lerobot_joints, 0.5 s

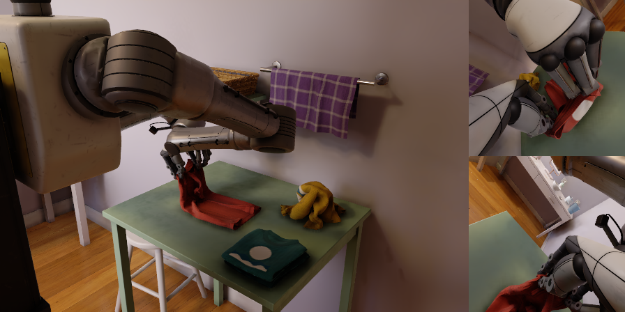R joints 64 17 -90 96 37 -42 14, 535 187 122, 28 0 -96, -1 100 0, 0, tips 17 39 135, 26 54 136, 5 54 136, -11 52 132. L joints 27 31 -23 98 64 -75 -61, 640 192 120, 28 0 -96, -1 100 0, 0, tips 17 -44 135, 28 -56 136, 7 -56 135, -11 -51 131. Torso joints 820. Base. Camera -283 -734 662, 72 59 -36, 64 -77 0
{"right_j1.pos": 64.2, "right_j2.pos": 17.0, "right_j3.pos": -89.7, "right_j4.pos": 96.1, "right_j5.pos": 37.1, "right_j6.pos": -41.6, "right_j7.pos": 13.8, "right_grip.pos": 0, "right_thumb_x.pos": 16.7, "right_thumb_y.pos": 39.3, "right_thumb_z.pos": 134.5, "right_index_x.pos": 25.8, "right_index_y.pos": 54.4, "right_index_z.pos": 135.8, "right_middle_x.pos": 5.0, "right_middle_y.pos": 53.6, "right_middle_z.pos": 135.9, "right_ring_x.pos": -11.1, "right_ring_y.pos": 51.8, "right_ring_z.pos": 131.8, "left_j1.pos": 26.6, "left_j2.pos": 31.4, "left_j3.pos": -22.7, "left_j4.pos": 98.3, "left_j5.pos": 63.9, "left_j6.pos": -74.9, "left_j7.pos": -61.4, "left_grip.pos": 0, "left_thumb_x.pos": 17.4, "left_thumb_y.pos": -44.2, "left_thumb_z.pos": 134.7, "left_index_x.pos": 28.1, "left_index_y.pos": -55.8, "left_index_z.pos": 135.6, "left_middle_x.pos": 6.8, "left_middle_y.pos": -56.1, "left_middle_z.pos": 135.5, "left_ring_x.pos": -11.1, "left_ring_y.pos": -51.3, "left_ring_z.pos": 131.2, "t1.pos": 820.3, "forward.pos": 0.0, "left.pos": 0.0, "turn_left.pos": 0.0}

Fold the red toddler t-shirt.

{"right_j1.pos": 64.3, "right_j2.pos": 22.8, "right_j3.pos": -89.1, "right_j4.pos": 102.4, "right_j5.pos": 36.9, "right_j6.pos": -42.3, "right_j7.pos": 13.7, "right_grip.pos": 0, "right_thumb_x.pos": 20.2, "right_thumb_y.pos": 70.6, "right_thumb_z.pos": 120.9, "right_index_x.pos": 20.6, "right_index_y.pos": 35.9, "right_index_z.pos": 127.1, "right_middle_x.pos": 5.4, "right_middle_y.pos": 42.9, "right_middle_z.pos": 130.2, "right_ring_x.pos": -11.1, "right_ring_y.pos": 52.5, "right_ring_z.pos": 131.7, "left_j1.pos": 28.5, "left_j2.pos": 29.3, "left_j3.pos": -24.5, "left_j4.pos": 100.1, "left_j5.pos": 61.2, "left_j6.pos": -75.3, "left_j7.pos": -57.1, "left_grip.pos": 0, "left_thumb_x.pos": 21.0, "left_thumb_y.pos": -74.8, "left_thumb_z.pos": 120.2, "left_index_x.pos": 21.1, "left_index_y.pos": -39.7, "left_index_z.pos": 128.3, "left_middle_x.pos": 6.0, "left_middle_y.pos": -46.9, "left_middle_z.pos": 130.7, "left_ring_x.pos": -11.1, "left_ring_y.pos": -51.3, "left_ring_z.pos": 131.2, "t1.pos": 820.4, "forward.pos": 0.0, "left.pos": 0.0, "turn_left.pos": 0.0}
